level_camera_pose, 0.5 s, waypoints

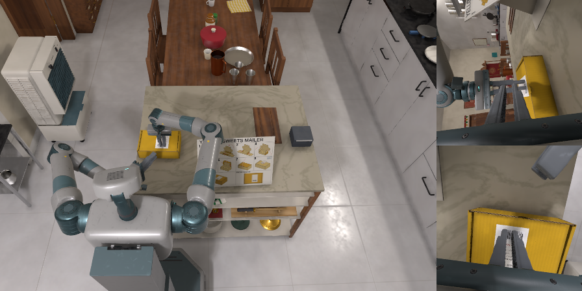R -280 1550 1091, 0 100 2, -100 0 1, 12. L -309 1484 966, 48 16 87, 0 98 -18, 14. Base. Camera 1637, 3 82 57, 100 -3 0
R430888523500600502400500501012 L423871491548516587500598482014 B500500500

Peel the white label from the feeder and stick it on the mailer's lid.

R430886522500600502400500501012 L423871491547516587500598482014
